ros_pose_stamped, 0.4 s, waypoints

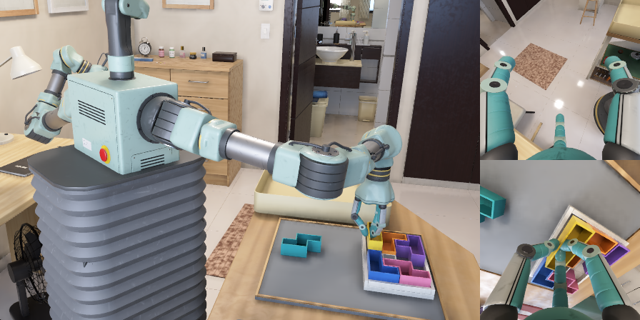R 409 -532 76, -1 -1 -100, 57 -82 0, 0, tips 0 -9 147, 6 4 146, -6 4 146. L 312 539 272, 75 -34 -56, -15 -92 35, 142, tips 0 82 147, 71 -41 147, -71 -41 147. Base. Camera -563 -1094 655, 63 69 -34, 74 -67 2
right_pose: {position: {x: 0.4090, y: -0.5323, z: 0.0760}, orientation: {x: 0.954, y: 0.299, z: -0.006, w: 0.002}}
right_gripper: {position: 0.0000}
right_thumb: {thumb_x: 0.0000, thumb_y: -0.0093, thumb_z: 0.1466}
right_index: {index_x: 0.0059, index_y: 0.0039, index_z: 0.1458}
right_middle: {middle_x: -0.0057, middle_y: 0.0042, middle_z: 0.1462}
left_pose: {position: {x: 0.3121, y: 0.5392, z: 0.2719}, orientation: {x: 0.884, y: 0.008, z: 0.425, w: 0.194}}
left_gripper: {position: 0.1421}
left_thumb: {thumb_x: 0.0000, thumb_y: 0.0820, thumb_z: 0.1466}
left_index: {index_x: 0.0711, index_y: -0.0411, index_z: 0.1465}
left_middle: {middle_x: -0.0711, middle_y: -0.0411, middle_z: 0.1465}
base: {forward: 0.0000, left: 0.0000, turn_left: 0.000}

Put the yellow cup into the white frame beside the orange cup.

right_pose: {position: {x: 0.4086, y: -0.5348, z: 0.0640}, orientation: {x: 0.954, y: 0.300, z: -0.005, w: 0.002}}
right_gripper: {position: 0.0058}
right_thumb: {thumb_x: 0.0000, thumb_y: 0.0059, thumb_z: 0.1383}
right_index: {index_x: -0.0082, index_y: -0.0088, index_z: 0.1348}
right_middle: {middle_x: 0.0109, middle_y: -0.0088, middle_z: 0.1333}
left_pose: {position: {x: 0.3123, y: 0.5392, z: 0.2718}, orientation: {x: 0.884, y: 0.008, z: 0.425, w: 0.194}}
base: {forward: -0.0001, left: 0.0000, turn_left: 0.000}
